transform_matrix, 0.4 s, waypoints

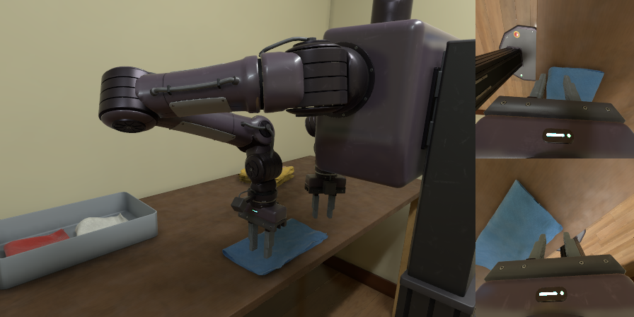R 242 -153 876, -1 2 -100, -64 -77 -1, 35. L 236 141 876, 1 -2 -100, 100 2 1, 35. Base. Camera -199 659 1271, 69 -68 -25, -70 -71 2
right matrix: 0.769 -0.639 -0.009 0.242 -0.639 -0.769 0.018 -0.153 -0.018 -0.008 -1.000 0.876; gripper: 0.035
left matrix: -0.016 1.000 0.008 0.236 1.000 0.016 -0.017 0.141 -0.018 0.007 -1.000 0.876; gripper: 0.035
base: 0.000 0.000 0.000

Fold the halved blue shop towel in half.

right matrix: 0.769 -0.639 -0.008 0.242 -0.639 -0.769 0.017 -0.152 -0.017 -0.008 -1.000 0.875
left matrix: -0.015 1.000 0.007 0.237 1.000 0.015 -0.019 0.142 -0.019 0.007 -1.000 0.875
base: -0.006 -0.014 0.042
